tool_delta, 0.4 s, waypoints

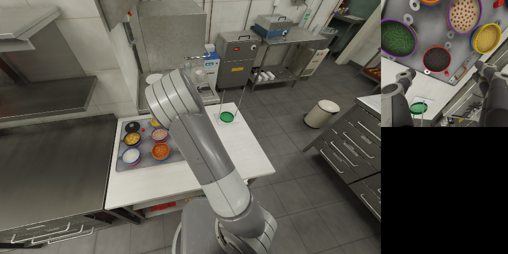R -51 676 635, -7 98 21, -67 -20 71, 137, tips 0 -81 176, 30 79 178, 0 79 178, -30 122 159. Base. Camera 1690, 0 77 64, 100 0 0

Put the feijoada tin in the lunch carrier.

R500498508499500501501t500500500i500501500m500501500r500503497 B500500500
